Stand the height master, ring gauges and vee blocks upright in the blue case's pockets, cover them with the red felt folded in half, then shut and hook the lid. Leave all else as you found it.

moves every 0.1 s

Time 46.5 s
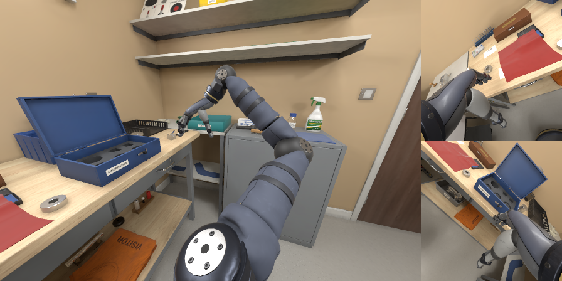C519 R486537378500600500401500514096t515488623i521606624m504606625r487607622l472604602e558540342 L406531249500600500599500487096t515512623i521394624m504394625r487393622l472396602e431504167 E418519

hold
R500499500 L500499500
R500496500e500496500 L500496500e500496500
R500493500e500493500 L500493500e500492500
R500490499e500490500 L500490500e500489500
R500486499e500486500 L500486499e500487500
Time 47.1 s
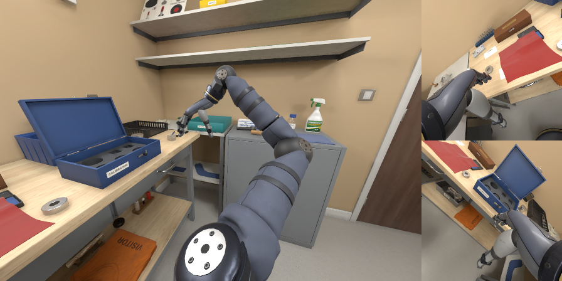C519 R486537378500600500401500514096t515488623i521606624m504606625r487607622l472604602e558540342 L406531249500600500599500487096t515512623i521394624m504394625r487393622l472396602e431504167 E418519

R500482500e500482500 L500483499e500483500
R500480500e500480500 L500480500e500480500
R500477500e499478500 L500477500e500479501
R500474500e498477501 L501474500e501478501
R500475500e499478500 L500476500e501478501
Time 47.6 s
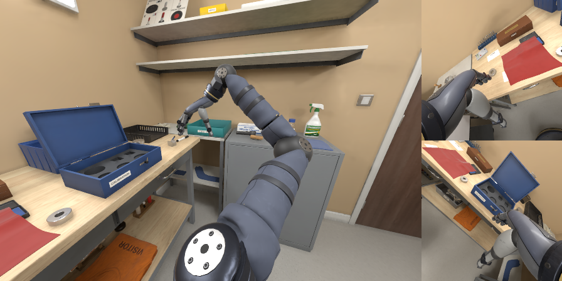C519 R486535378500600500401500513096t515488623i521606624m504606625r487607622l472604602e558539342 L406530249500600500599500487096t515512623i521394624m504394625r487393622l472396602e432503167 E418519

R500479499e500479500 L500479500e500479500
R500480499e501480500 L500479499e500479500
R500480500e500479500 L500479499e500479500
R500479500e500479500 L500479500e500479500
R500479500e500479500 L500479500e500479500
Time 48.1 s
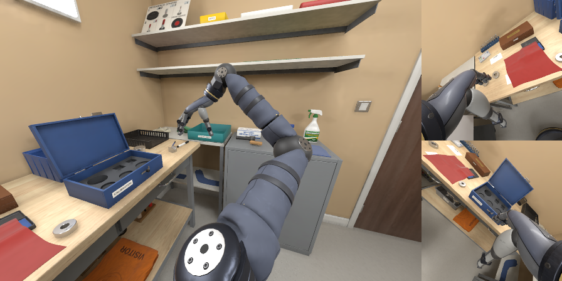C519 R486535378500600500401500513096t515488623i521606624m504606625r487607622l472604602e558537342 L406530249500600500599500487096t515512623i521394624m504394625r487393622l472396602e432502167 E418519

R500478500e500479500 L500479500e500479500
R500480500e500480500 L500480500e500480500
R500481499e501481500 L500481500e500480500
R500479499e500480500 L500479500e500480500
R501479500e500479500 L501479499e500480500
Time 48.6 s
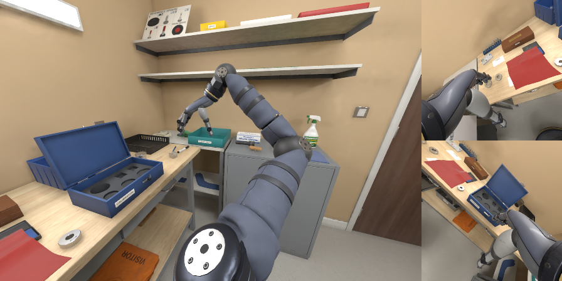C519 R486535378500600500401500513096t515488623i521606624m504606625r487607622l472604602e558539342 L406529249500600500599500487096t515512623i521394624m504394625r487393622l472396602e432503167 E418519

R500480500e500480500 L501480499e500480499
R500481500e500480500 L500481500e500480499
R500481500e500480500 L500481500e500480500
R500480500e500480500 L500481500e500480500
R500478500e500479500 L500479500e500480500
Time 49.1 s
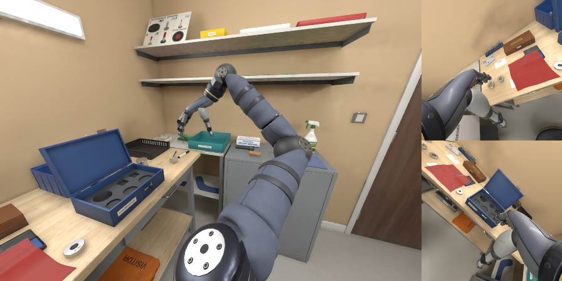C519 R486535378500600500401500513096t515488623i521606624m504606625r487607622l472604602e558539342 L406530249500600500599500487096t515512623i521394624m504394625r487393622l472396602e432503167 E418519

R500479499e500479500 L500479499e500480500
R500480499e500481500 L500480499e500480500
R500481500e500481500 L500481500e500480500
R500480500e500480500 L500479500e500480500
R500480500e500480500 L500480500e500480500
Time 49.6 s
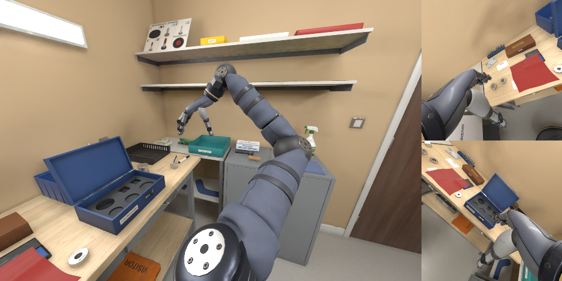C519 R486535378500600500401500513096t515488623i521606624m504606625r487607622l472604602e558537342 L406530249500600500599500487096t515512623i521394624m504394625r487393622l472396602e432502167 E418519

R500481500e500481500 L500481500e499480500
R500479500e500479500 L500479500e500479500
R500478499e500478500 L500478499e500479500
R500478499e500479500 L500479499e500479500
R500480499e501480500 L500480500e500480500
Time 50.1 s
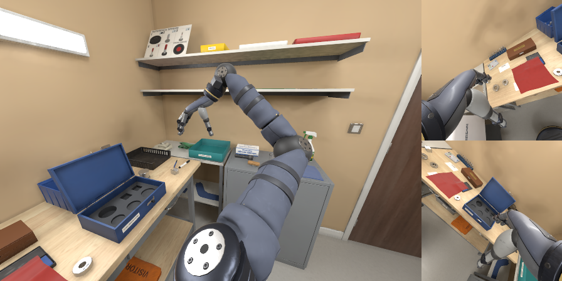C519 R486535378500600500401500513096t515488623i521606624m504606625r487607622l472604602e558538342 L406530249500600500599500487096t515512623i521394624m504394625r487393622l472396602e432503167 E418519

R500480500e500480500 L500480500e500480500
R501480500e500480500 L500480500e500480500
R500480500e500480500 L500480500e500480500
R500480500e500480500 L500480500e500480500
R500480500e500480500 L500480499e500480500
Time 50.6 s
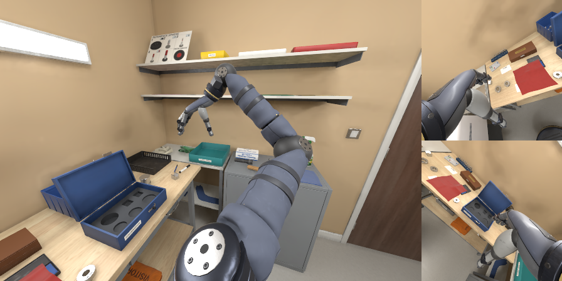C519 R486535378500600500401500513096t515488623i521606624m504606625r487607622l472604602e558539342 L406530249500600500599500487096t515512623i521394624m504394625r487393622l472396602e432503167 E418519

R500480500e500480500 L500480499e500480500
R500481499e501481500 L500481500e500480499
R500484499e502483500 L500484500e499481499
R500488500e502486499 L500488500e498484499
R500491500e501490499 L500492500e499490499
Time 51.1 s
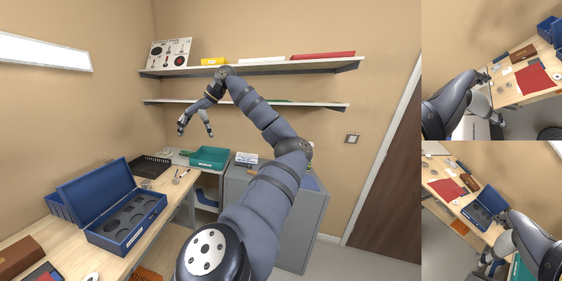C519 R486537378500600500401500513096t515488623i521606624m504606625r487607622l472604602e558540342 L406531249500600500599500487096t515512623i521394624m504394625r487393622l472396602e431504167 E418519

R500495500 L500496500e500495500
hold
hold
hold
E513506
E539517
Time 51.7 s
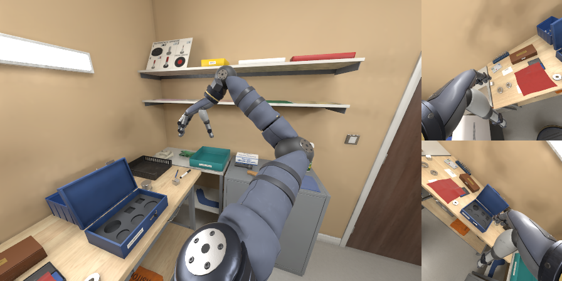C519 R487537378500600500401500514096t515488623i521606624m504606625r487607622l472604602e559540342 L406532249500600500599500487096t515512623i521394624m504394625r487393622l472396602e431504167 E418519

L500499499 E573532
E604546
E624555
E630557
E620553
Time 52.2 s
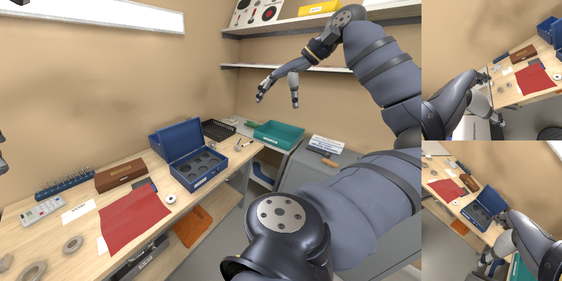C531 R556532370500600500418500557096t515488623i521606624m504606625r487607622l472604602e604535305 L426527291500600500582500443096t515512623i521394624m504394625r487393622l472396602e411499206 E445531

E595542
E559526
hold
hold
hold
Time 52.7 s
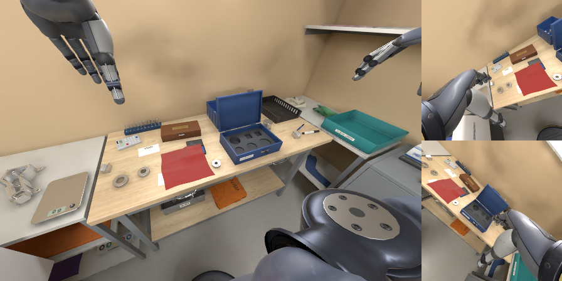C541 R607529338500600500447500585096t515488623i521606624m504606625r487607622l472604602e626531259 L457523317500600500553500415096t515512623i521394624m504394625r487393622l472396602e410496246 E468541

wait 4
Lr500501500
Li501500500m501500500r500518501l500506503
Li502500500r501548490l503533506
Li502500500m502500500r502561461l507559489
Lr502541450l507555460
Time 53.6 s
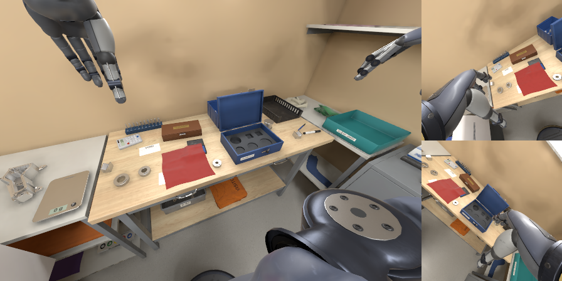C541 R608529337500600500447500585096t515488623i521606624m504606625r487607622l472604602e626531259 L457523318500600500553500415096t515512623i523395624m505394625r488445607l476434606e410496246 E468541

Lr501515460l502527456
Ll501504472
Lr500500495l500499490
Lr501500498l500499497
Rr500499500 Ll501500498
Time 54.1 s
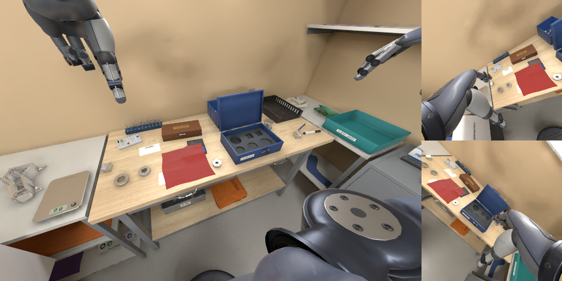C541 R608529337500600500447500585096t515488623i521606624m504606625r487607622l472604602e626531259 L457523318500600500553500415096t515512623i523394624m506394625r490460567l478461561e410496246 E468541

Ri501500500m501500500r500482501l500495503 Lr500500499
Ri502500500r501452490l503467506
Ri502500500m502500500r502439461l507440489
Rr502459450l507445459
Rr501485464l502474455
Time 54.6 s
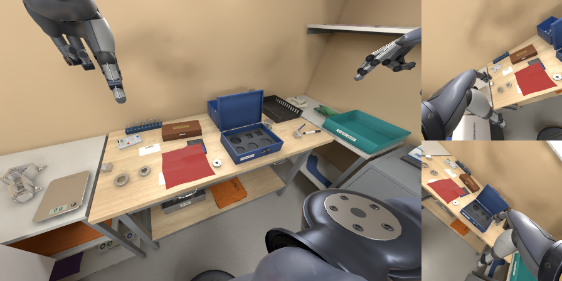C541 R608529337500600500447500585096t515488623i523605624m506606625r489541578l479538577e626531259 L457523318500600500553500415096t515512623i523394624m506394625r490460566l479461560e410496246 E468541

Rr501498483l501496472
Rl500500493
Rr500500498l501500498
Rr500500498l501500498 B500500497
B500500490
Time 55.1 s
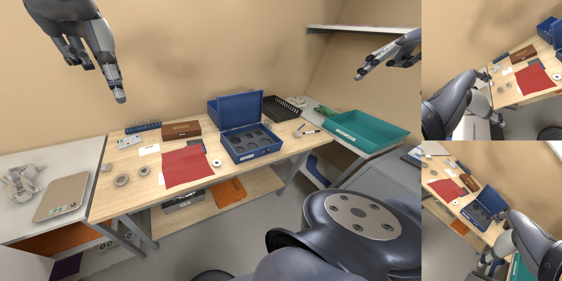C541 R608529337500600500447500585096t515488623i523606624m506606625r490540568l479538561e626531259 L457523318500600500553500415096t515512623i523394624m506394625r490460566l479461560e410496246 E468541

Rl500500499 B500500481
Rr500501499l500501499 B500500473
R502500499 L502500500 B500500466
B500500459
R501500499 B500500453
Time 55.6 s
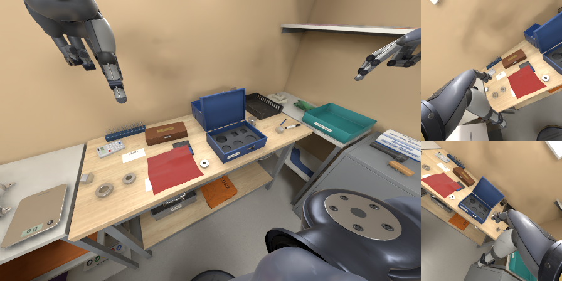C541 R608529337500600500447500585096t515488623i523606624m506606625r490540566l479539559e625531261 L457523318500600500553500415096t515512623i523394624m506394625r490460566l479461560e409496244 E468541

B500500446
B500500440
R501499499 L501499500 B500500435
B500500431
R501500499 B500500427
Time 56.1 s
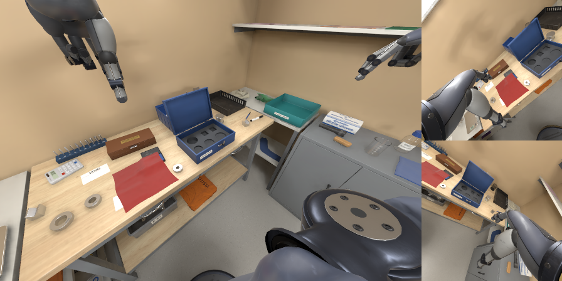C541 R608528337500600500447500585096t515488623i523606624m506606625r490540566l479539559e625531262 L457523318500600500553500415096t515512623i523394624m506394625r490460566l479461560e409495243 E468541

B500500423
L500500499 B500500420
B500500419
B500500418
B500500417
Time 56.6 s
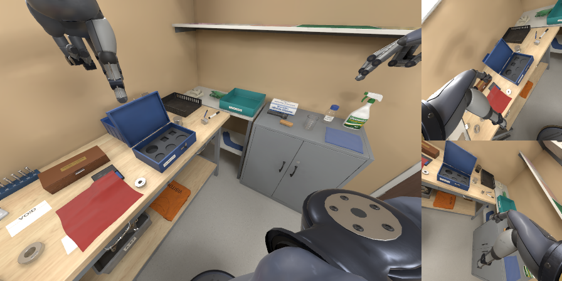C541 R608528337500600500447500585096t515488623i523606624m506606625r490540566l479539559e626531259 L457523318500600500553500415096t515512623i523394624m506394625r490460566l479461560e410495246 E468541

B500500417
B500500418
B500500420
B500500423
B500500427
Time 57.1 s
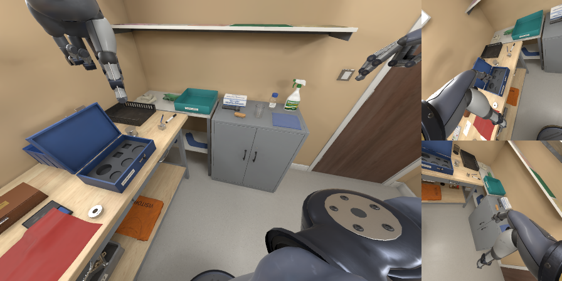C541 R608529337500600500447500585096t515488623i523606624m506606625r490540566l479539559e624531262 L457523318500600500553500415096t515512623i523394624m506394625r490460566l479461560e409495243 E468541

B500500431
B500500435
B500500440
B500500446
R499500500 B500500453
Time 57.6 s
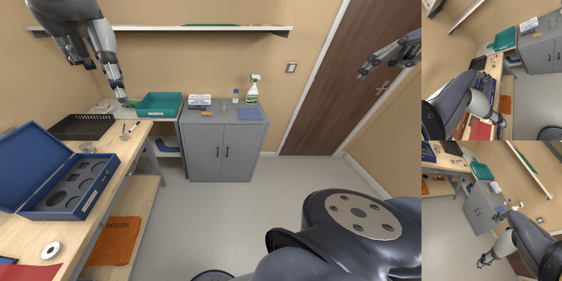C541 R608529337500600500447500585096t515488623i523606624m506606625r490540566l479539559e625531261 L457523318500600500553500415096t515512623i523394624m506394625r490460566l479461560e409495244 E468541

B500500460
L498500499 B500500467
R498499500 B500500474
B500500482
R498500501 B500500490
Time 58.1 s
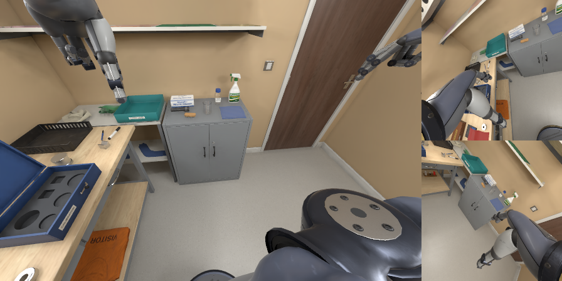C541 R608528337500600500447500585096t515488623i523606624m506606625r490540566l479539559e625531259 L457523318500600500553500415096t515512623i523394624m506394625r490460566l479461560e410496246 E468541

L499500500 B502500497
B508500500
B518500501
B530500501
B540500500
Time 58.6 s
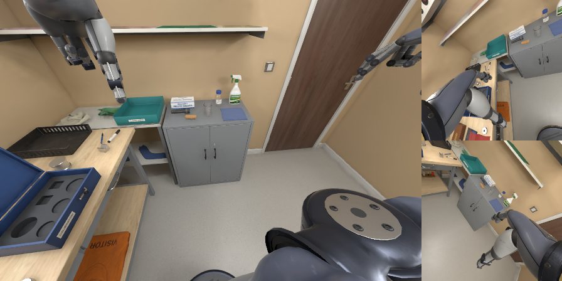C541 R608528338500600501447499585096t515488623i523606624m506606625r490540566l479539559e626532259 L457523318500600500553501415096t515512623i523394624m506394625r490460566l479461560e410496246 E468541

B548500500
B555500501
B561500501
B565500500
B566500500
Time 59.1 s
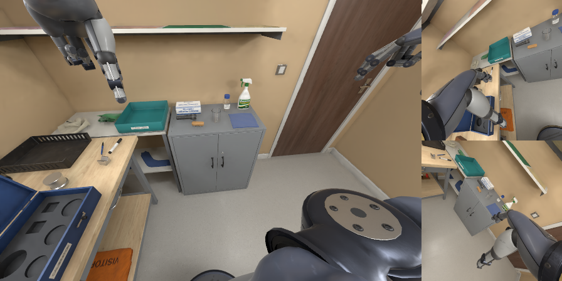C541 R608529338500600500447500585096t515488623i523606624m506606625r490540566l479539559e627531256 L457523318500600500553500415096t515512623i523394624m506394625r490460566l479461560e412496243 E468541

B566500500
B564500500
B560500500
B554500501
B547500501
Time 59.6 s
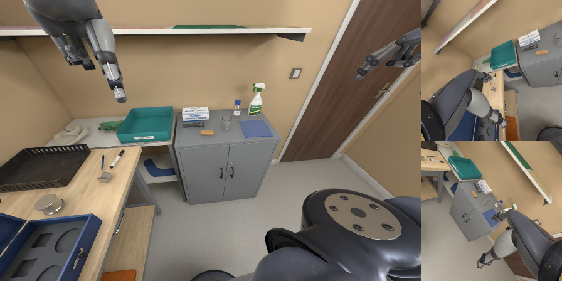C541 R608529337500600500447500585096t515488623i523606624m506606625r490540566l479539559e628531256 L457523318500600500553500415096t515512623i523394624m506394625r490460566l479461560e412495243 E469541

B538500500
B528500500
R502499496 B517500500
B507500501
B501500505
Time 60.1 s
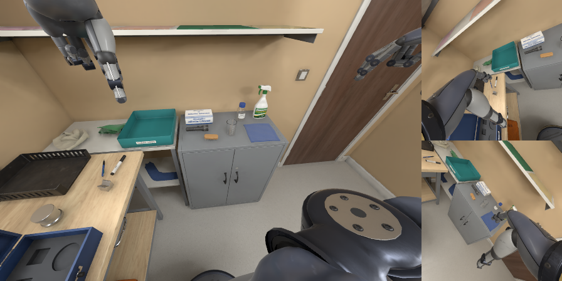C541 R608529337500600500447500585096t515488623i523606624m506606625r490540566l479539559e626531258 L457523318500600500553500415096t515512623i523394624m506394625r490460566l479461560e410495245 E469541

B499500514
B499500525
R497500502 L497501501 B500500536
B500500544
B500500552
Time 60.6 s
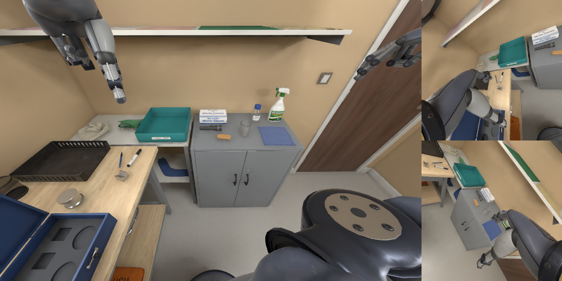C541 R608529337500600500447500585096t515488623i523606624m506606625r490540566l479539559e626531259 L457523317500600500553500415096t515512623i523394624m506394625r490460566l479461560e410496246 E468541

R499499500 B500500559
L500499497 B500500566
R499500499 L499499498 B500500571
B500500575
B500500578
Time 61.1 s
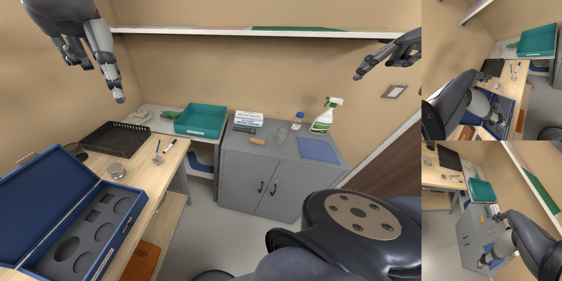C541 R607529338500600500447500585096t515488623i523606624m506606625r490540566l479539559e627531256 L457523317500600500553500415096t515512623i523394624m506394625r490460566l479461560e410496249 E468541

B500500580
B500500580
B500500580
B500500578
B500500574
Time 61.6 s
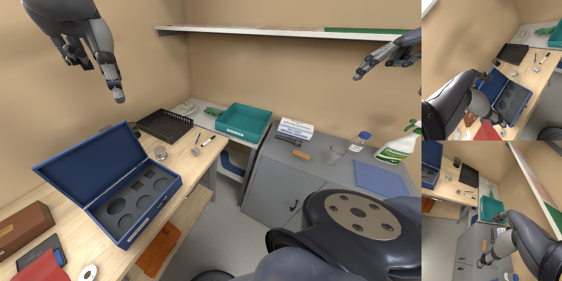C541 R607529338500600500447500585096t515488623i523606624m506606625r490540566l479539559e627531256 L457523317500600500553500415096t515512623i523394624m506394625r490460566l479461560e410496249 E468541

B500500570
B500500564
B500500558
R501499499 B500500550
B500500542
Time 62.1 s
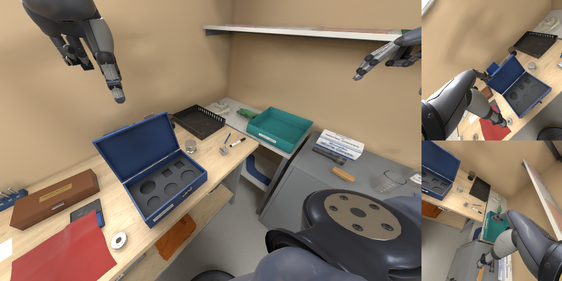C541 R607528338500600500447500585096t515488623i523606624m506606625r490540566l479539559e627531257 L457523317500600500553500415096t515512623i523394624m506394625r490460566l479461560e410496247 E468541

R501500499 B500500532
L501500500 B500500523
R501500499 L502500500 B500500513
R502500499
hold
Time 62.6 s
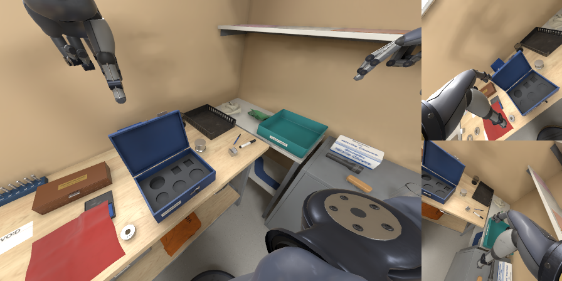C541 R608528338500600500447500585096t515488623i523606624m506606625r490540566l479539559e626531259 L457523317500600500553500415096t515512623i523394624m506394625r490460566l479461560e410496246 E468541

R501500499
hold
hold
hold
E505500
E526501
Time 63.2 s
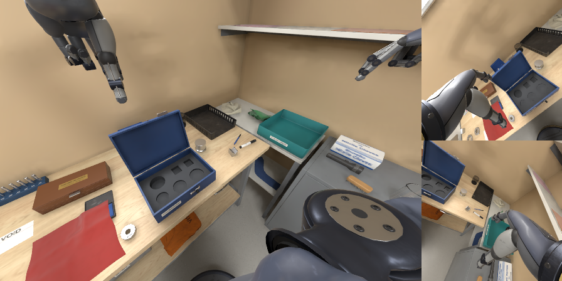C541 R609528336500600500449500586096t515488623i523606624m506606625r490540566l479539559e626531257 L458523318500600500552500414096t515512623i523394624m506394625r490460566l479461560e410496247 E469541

E558503
E590505
E612506
E618506
E605506
